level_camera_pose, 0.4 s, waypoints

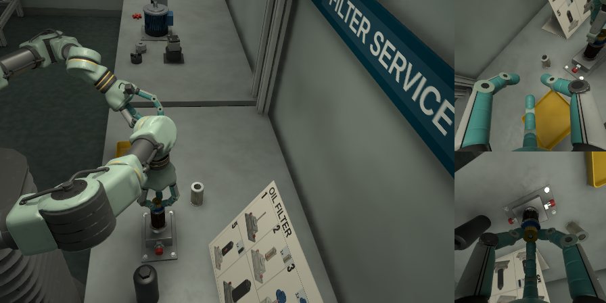R -108 769 604, 0 100 0, 71 0 70, 18, tips 0 -19 146, 15 12 146, -10 8 144. L -154 676 821, 75 64 -15, -19 0 -98, 41, tips 0 29 146, 25 -15 146, -25 -15 146. Base. Camera 931, 7 68 73, 100 -10 0
R473692401500600500571500570018t500500500i500500500m500500500 L462669455575564485481500402041t500500500i500500500m500500500 B500500500

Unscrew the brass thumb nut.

R472692402500600499582500557023t500496500i502502500m498501501 L461669456575564485481500402042
